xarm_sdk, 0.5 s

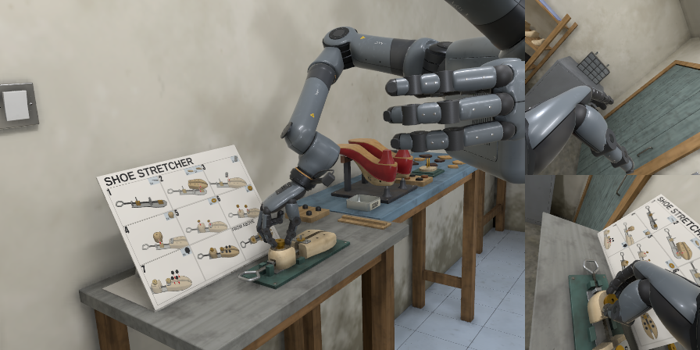R 486 -171 75, 1 -1 -100, 100 8 0, 17, tips 17 31 123, 25 63 124, 6 65 124, -13 41 63. L 375 424 430, 88 -48 -5, -48 -88 1, 96, tips 17 13 122, 29 -106 123, 6 -107 125, -18 -107 121. Base. Camera 532 894 465, -1 -98 -22, -100 3 -6
right.set_servo_cartesian([486.1, -170.5, 74.6, 179.7, 0.6, 94.4])
right.set_gripper_position(147)
right.move_thumb(17.4, 30.9, 123.1)
right.move_index(25.0, 63.4, 123.9)
right.move_middle(5.6, 64.5, 124.2)
right.move_ring(-13.2, 40.6, 63.3)
left.set_servo_cartesian([374.6, 424.2, 430.0, 167.3, -86.8, -16.0])
left.set_gripper_position(850)
left.move_thumb(16.9, 12.6, 122.0)
left.move_index(29.1, -106.0, 123.5)
left.move_middle(5.6, -106.9, 124.6)
left.move_ring(-18.0, -107.0, 121.0)
base.move(0.0, 0.0, 0.0)

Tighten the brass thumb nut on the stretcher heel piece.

right.set_servo_cartesian([488.6, -169.5, 74.5, 179.8, 0.4, 41.5])
right.set_gripper_position(14)
right.move_thumb(19.0, 55.6, 113.2)
right.move_index(24.0, 52.1, 119.9)
right.move_middle(5.6, 50.4, 118.5)
right.move_ring(-13.3, 41.6, 57.7)
left.set_servo_cartesian([375.1, 424.3, 429.8, 167.3, -86.8, -15.9])
